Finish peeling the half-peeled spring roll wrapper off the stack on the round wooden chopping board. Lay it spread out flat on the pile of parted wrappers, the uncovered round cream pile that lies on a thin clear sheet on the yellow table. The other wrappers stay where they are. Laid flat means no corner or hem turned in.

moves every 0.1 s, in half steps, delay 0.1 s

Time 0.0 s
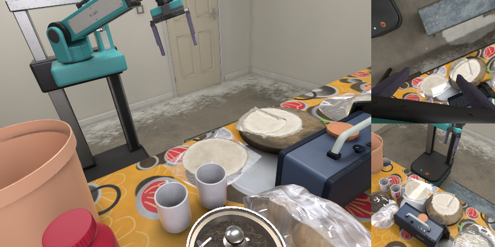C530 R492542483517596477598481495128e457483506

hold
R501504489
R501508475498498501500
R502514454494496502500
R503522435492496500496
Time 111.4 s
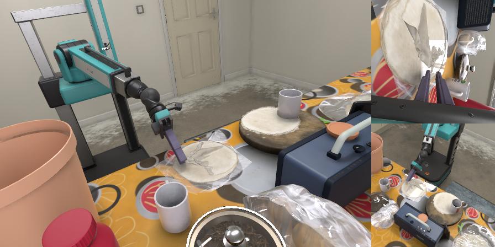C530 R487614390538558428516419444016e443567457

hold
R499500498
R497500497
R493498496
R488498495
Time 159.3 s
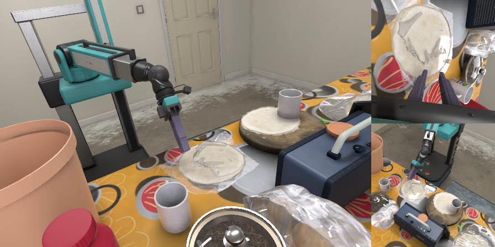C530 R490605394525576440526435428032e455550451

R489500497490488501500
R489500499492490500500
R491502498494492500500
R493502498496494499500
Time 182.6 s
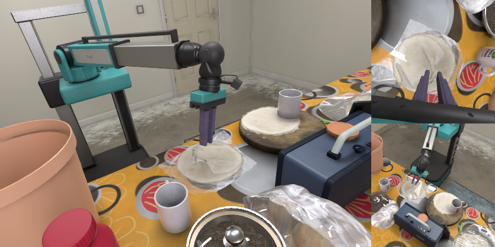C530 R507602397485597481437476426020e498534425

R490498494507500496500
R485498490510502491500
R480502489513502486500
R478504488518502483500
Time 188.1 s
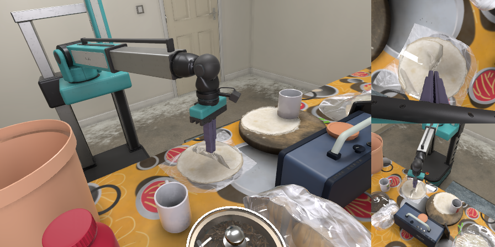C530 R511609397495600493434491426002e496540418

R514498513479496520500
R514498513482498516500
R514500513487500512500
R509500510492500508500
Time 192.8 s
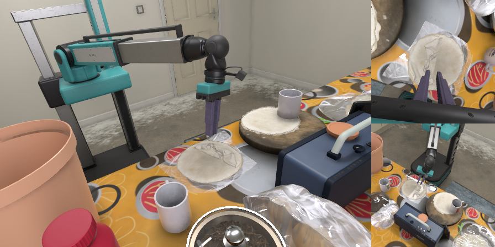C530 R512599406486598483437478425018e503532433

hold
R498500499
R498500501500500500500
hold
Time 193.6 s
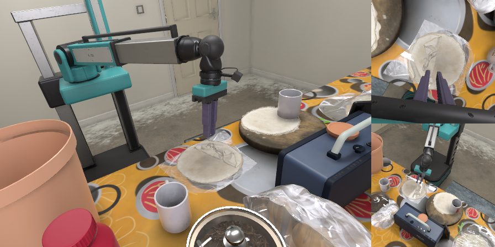C530 R511599405490599488437484424018e499531429

R493508496521488488500
R493512498527486484500
R497514503530486481500
R497514505532484481500
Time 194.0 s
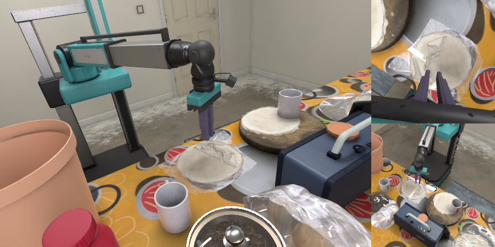C530 R509601404500600504443503418018e492532420

R500514506532484481497
R502516506530484481500
R502516506528486482497
R502514506523488485497
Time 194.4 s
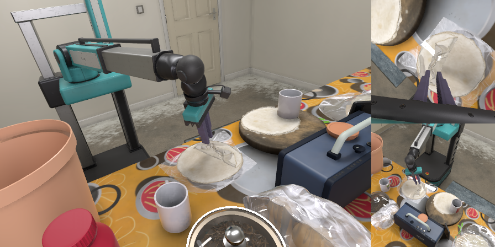C530 R510604406512596526455529415018e484537407

R502514506520490488497
R502514506512494492500
R502514506
R502512508
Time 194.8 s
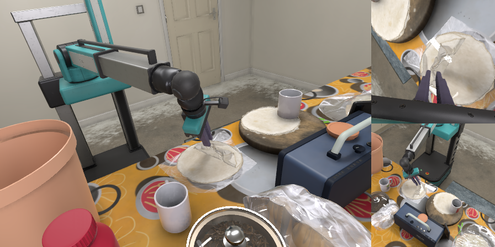C530 R510607407517591538463542417015e481543399

R502514508
R502514506
R502514506
R504514505
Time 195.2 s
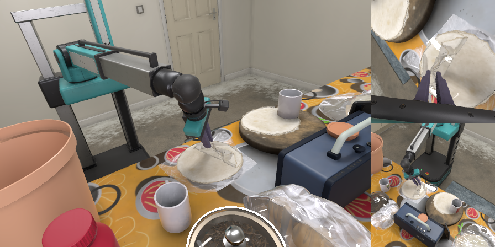C530 R510610408517591538463542417015e481545400

R504512505
R501508504
hold
hold
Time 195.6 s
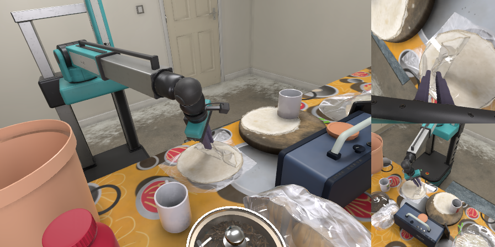C530 R511612409517591538463542417015e482548401

R499498498500500500485
hold
hold
hold
hold
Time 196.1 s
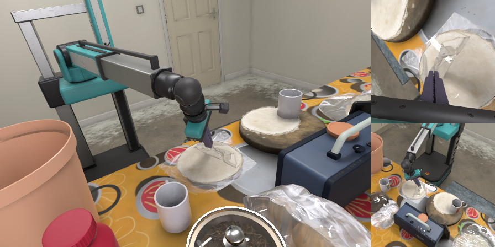C530 R511612409517591538463542417002e481548401

R499496496502502499500
R495492491502506499500
R489488484502512499500
R484488482503518497500
R482490480503520497500
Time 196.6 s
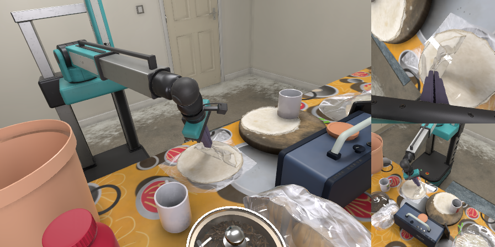C530 R510611407519590538459543419002e479547399

R480494481503522497500
R480496481503524497500
R480498481505524496500
R478498481506522498500
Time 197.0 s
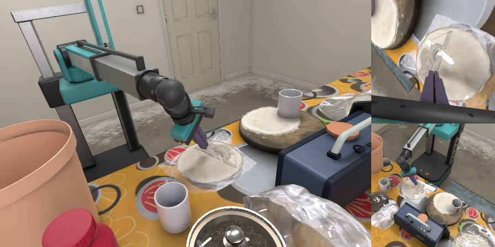C530 R506609403527589537448546428002e471546397

R478500481504522499500
R479502483501518498500
R479504483501516498500
R484504488502510499500
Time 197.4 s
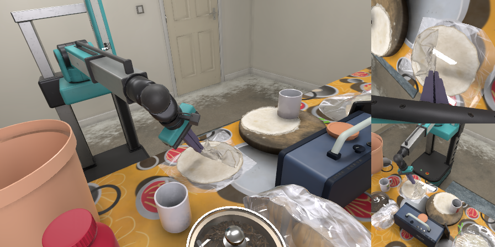C530 R501609399534587535439549438002e462547395

R492502494502504499500
hold
hold
hold
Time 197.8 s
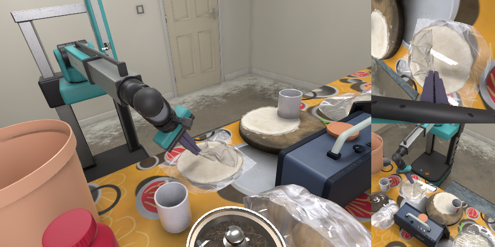C530 R499610398537587534437550441002e459548394

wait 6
R505502505
R511506509501500498500
R511508511505500496500
R511510511505500495500
R511510511505500495500
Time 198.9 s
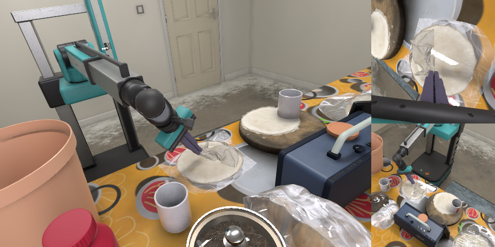C530 R501611399538586535437551442002e460549395

R511512511505500495500
R511512509505502495500
R511512509505502495500
R508512508505500496500
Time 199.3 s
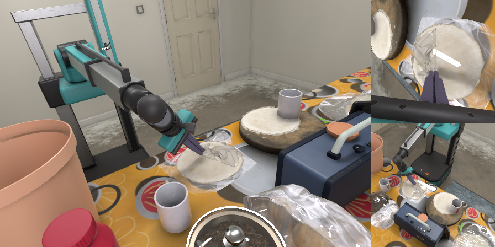C530 R503613401541583538439556444002e460553395

R508512506503500497500
R505508505
hold
hold
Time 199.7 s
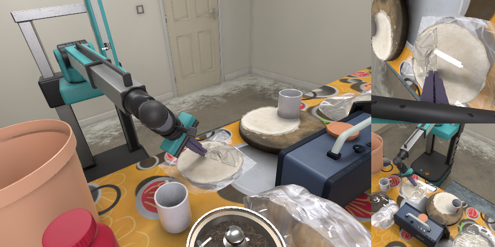C530 R505615403543581539440558445002e460556395

hold
R495502497502502499500
R490502494503504497500
R488502493503506495500
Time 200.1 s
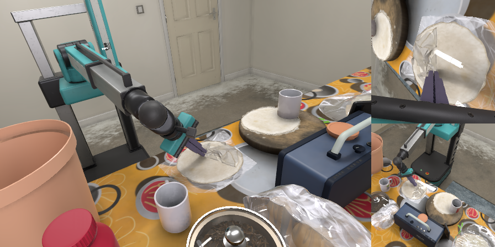C530 R504616403544581540440559446002e459556395

R488502493503506495500
R488502493503506497500
R488500493505506496500
R490500493503506497500
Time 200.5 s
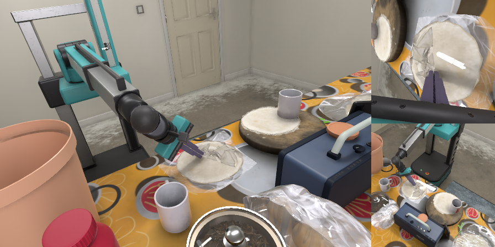C530 R501616401548579539440562450002e455558394

R490500493503506497500
R493500496501504498500
hold
R500500500
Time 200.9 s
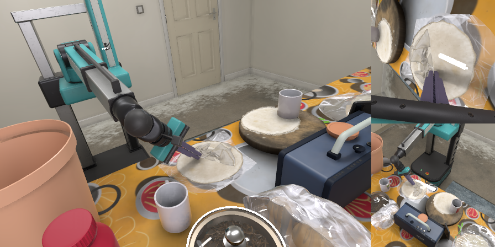C530 R500616400551577539439564453002e451559393

hold
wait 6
R500498500
R502486501497500505500
R505470503494502508500
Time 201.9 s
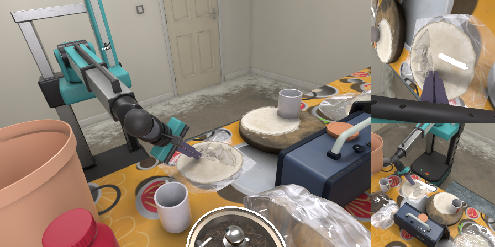C530 R500616400550577539439564453002e451559394

R509458504491504513500
R511452503488504516500
R516450506487504520500
R519452507485506521500
